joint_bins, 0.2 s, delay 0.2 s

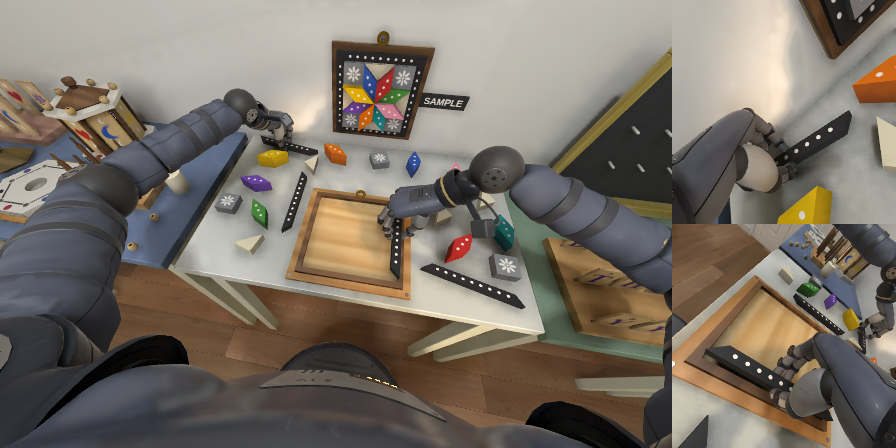R joints 63 49 -68 117 91 -63 -25, 420 -85 43, -2 3 -100, 7 100 3, 14, tips 15 32 124, 24 61 125, 6 61 125, -10 43 56, -22 42 51. L joints 69 40 -70 71 59 -50 20, 721 255 18, 10 -2 -99, -97 21 -11, 5, tips 15 -34 124, 15 -63 125, 6 -45 63, -11 -42 56, -22 -42 51. Torso joints 591. Base. Camera 121 10 491, 56 8 -83, 14 -99 0

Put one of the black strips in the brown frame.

127 126 126 126 126 127 125 1 128 128 128 128 128 128 128 128 128 128 128 128 128 128 128 128 128 128 128 128 128 128 0 128 128 128 128 128 128 128 128 128 128 128 128 128 128 128 128 128 128 128
